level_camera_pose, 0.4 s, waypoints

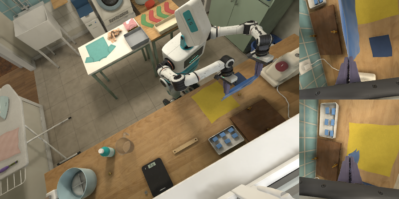R 365 1011 454, 18 92 -34, -43 38 82, 3. L 592 1006 573, 18 92 -34, -43 38 82, 3. Base. Camera 1230, -17 90 39, 98 18 0
R591753364518592466457538582003 L648752393518592466457538582003 B500500500

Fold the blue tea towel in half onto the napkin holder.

R602751348525584452461554575005 L659750377525584453461554575006
